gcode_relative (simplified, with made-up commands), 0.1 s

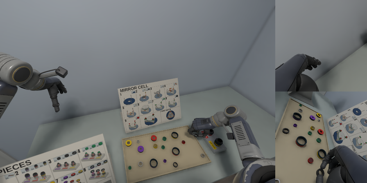R 407 -438 80, 0 1 -100, 49 87 0, 7, tips 17 31 107, 18 61 108, 6 44 66, -10 42 59, -22 40 54. L 568 210 364, 0 0 -100, -100 0 0, 96, tips 15 12 123, 21 -106 124, 4 -106 125, -13 -107 122, -28 -104 102. Base. Camera 117 -21 717, 75 -19 -63, -24 -97 0

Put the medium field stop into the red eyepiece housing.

T1 G91 G1 X4.9 Y-22.3 Z-0.3 A-0.1 B0.0 C-1.9 S0.0
T1 M100 (little) -0.2 0.6 -1.1
